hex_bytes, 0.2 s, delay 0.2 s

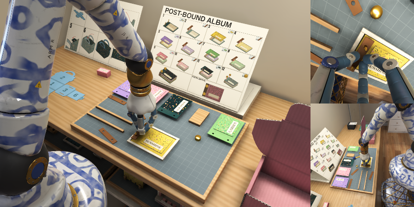R -40 598 610, 1 100 0, 83 -1 -56, 7, tips 0 -14 148, 5 7 146, -9 7 145. Base. Camera 658, 0 63 78, 100 0 0

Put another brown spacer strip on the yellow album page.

7FE80183D800800800FF8800800800800800800800800800800800800
